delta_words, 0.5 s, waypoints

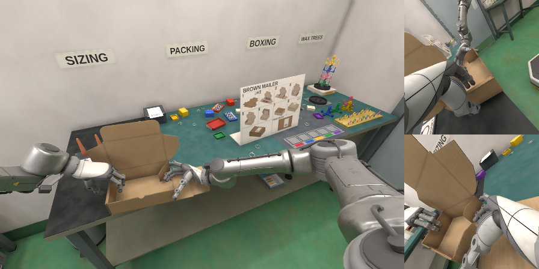R -138 592 469, -88 26 -40, -37 15 92, 104, tips 6 -30 124, 24 143 112, 8 86 135, -5 85 131. L -337 570 414, 11 99 5, -95 12 -29, 47, tips 13 -19 134, 25 -82 135, 6 -83 135, -11 -46 84. Base. Head -23 37. Camera 1447, 0 60 80, 100 0 0

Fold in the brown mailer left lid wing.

R right 2 down 12 near 4 tipnear 2 tipright 1t500499499i500499500m499500500r494498500 L left 60 up 50 tipaway 3 ccw 1 tipright 11 open 1t500501501i500500500m500500500r500503488 B500500500
